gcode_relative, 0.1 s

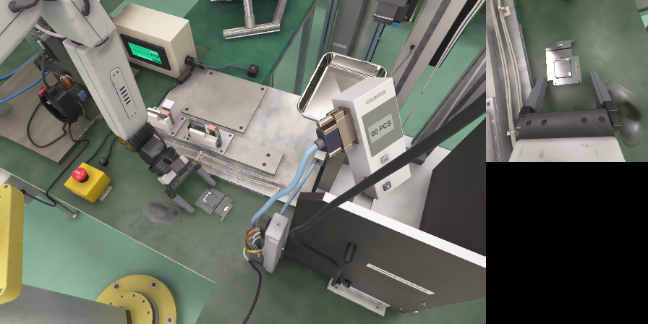R 429 90 765, 46 -61 -64, -80 -60 0, 68. Camera 458 -221 1405, 12 48 -87, 95 -32 -5

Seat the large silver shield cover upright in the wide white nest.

G91 G1 X0.1 Y0.0 Z0.0 A0.0 B0.0 C-0.5 S68.0
